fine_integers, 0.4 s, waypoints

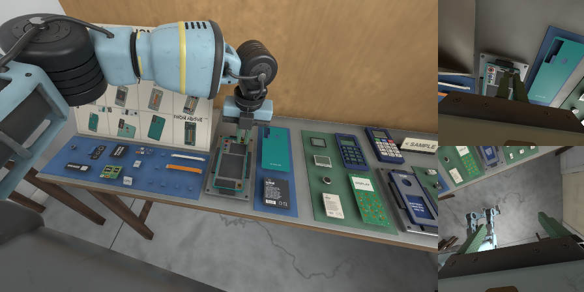R 286 -408 286, 0 0 -100, 0 -100 0, 110. L 564 52 38, 0 1 -100, 12 -99 -1, 10. Base. Head 16 50. Camera 215 21 415, 62 18 -77, 28 -96 0
28638,-40847,28564,31409,-5,3,11000,56363,5233,3834,-31276,-1829,49,999,0,0,0,2786,8721

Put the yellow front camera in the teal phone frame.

28624,-40830,28578,31415,-9,9,11000,56657,5224,3744,-31269,-1713,-43,787,-6,1,-1,2784,8722
